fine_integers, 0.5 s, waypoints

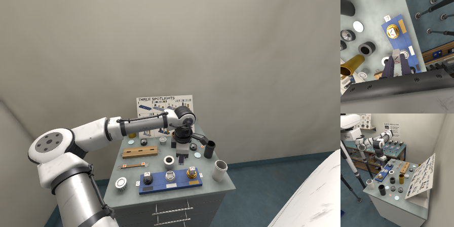R 523 -255 1044, 0 -1 -100, -83 56 -1, 18. Base. Camera 249 -44 1486, 75 -42 -51, -49 -87 0
52253,-25505,104442,14752,-27731,130,1793,0,0,0

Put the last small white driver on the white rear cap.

53452,-20181,98795,17584,-26071,-7,7,3,-4,0
